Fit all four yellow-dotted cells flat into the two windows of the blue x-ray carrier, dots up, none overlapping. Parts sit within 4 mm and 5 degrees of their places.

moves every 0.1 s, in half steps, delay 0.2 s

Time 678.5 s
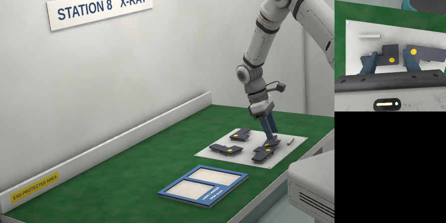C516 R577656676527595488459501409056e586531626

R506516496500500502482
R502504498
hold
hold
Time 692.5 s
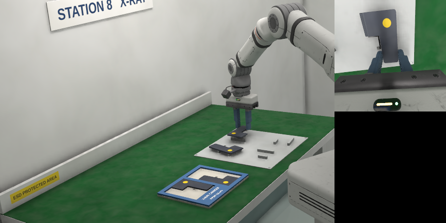C516 R556660713499600501426499567034e585553638

R456490370500564498500
R454494368500566498500
R454496368500566498500
R454498368498566498500
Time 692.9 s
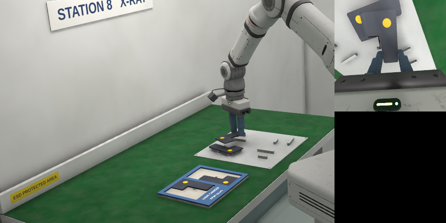C516 R547657688501600502460499591034e579536626

R454502368498566498500
R454506368498566498500
R454508370498566498500
R458510378498562500500
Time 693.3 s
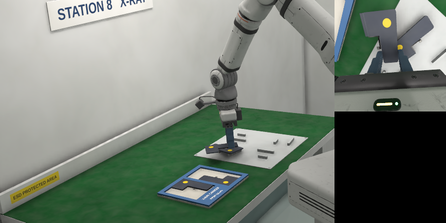C516 R538657660503600501506499600034e571526613

R463514392498556500500
R472518419498542500500
R479522445498528500500
R489516471498516500500
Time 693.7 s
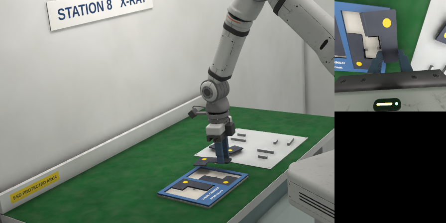C516 R529659633504600498552499585034e562522600

hold
hold
hold
hold
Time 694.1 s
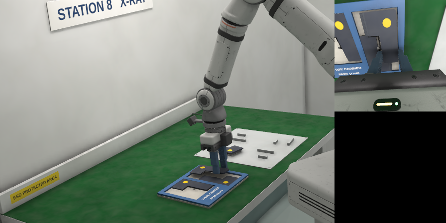C516 R527662627504600497560500580034e560523599

hold
R500502502502500502500
R500504502
R500508502
R500508500
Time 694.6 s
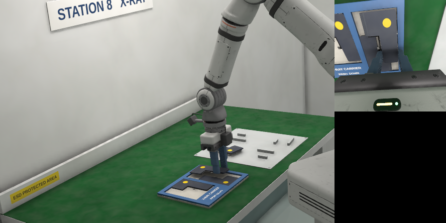C516 R527662627504600497560500580034e560523599

R500508500
hold
R500504500
R500502500500500502510
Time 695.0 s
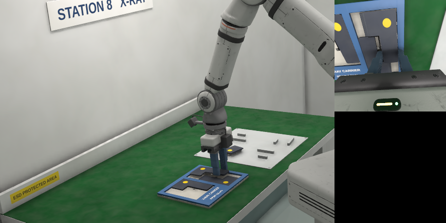C516 R527664628503600498560500580034e559524600

R500500500500500500507
R502498500500500500500
R500500498
hold
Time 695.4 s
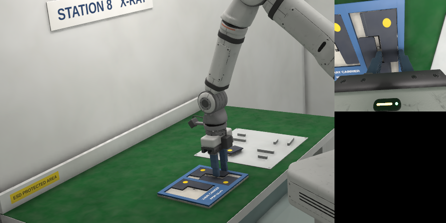C516 R527665628503600498560500580041e559525600

hold
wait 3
R500492500
R498488496
R491492488
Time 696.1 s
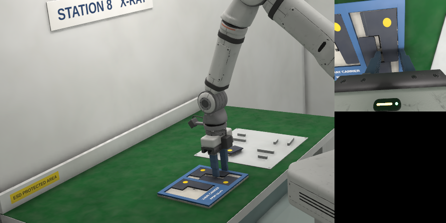C516 R527665628503600498560500580041e559525600

R485500479
R487510483
R494516492
hold
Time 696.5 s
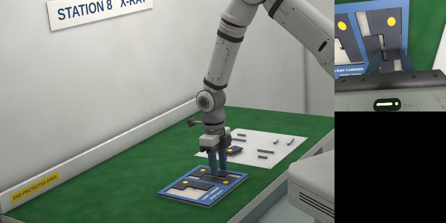C516 R525663625503600498560500580041e559524598

R500504500
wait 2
R500492500500500500503
R500480504500500500509
R503472524500504500500
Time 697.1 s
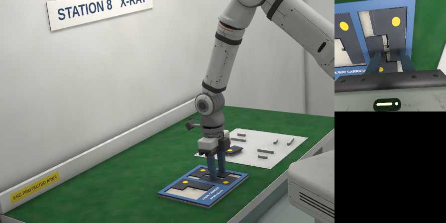C516 R524665624503600498560500580041e558524598

R505470552500506500500
R506474582502510502500
R507480602502512502500
R510484615502514502500
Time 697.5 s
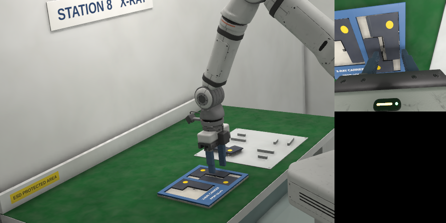C516 R525659632502600498562500578050e562523601

R510488621502514502500
R510494623502514502500
R510496623502514500500
R510502615504514500500
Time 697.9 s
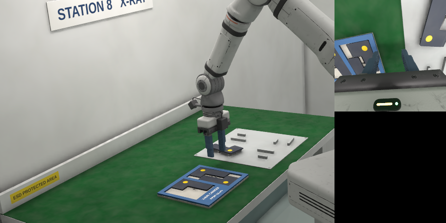C516 R526656652501600499569501572050e566526609

R509506601504512502500
R506514576502510502500
R505518552502506500500
R503514526
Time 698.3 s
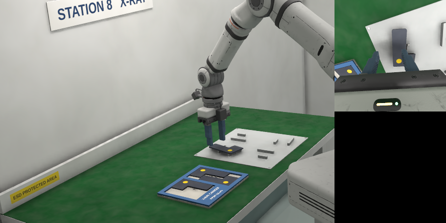C516 R528657676500600500576500565050e568536620

hold
hold
hold
R496516498500500500497
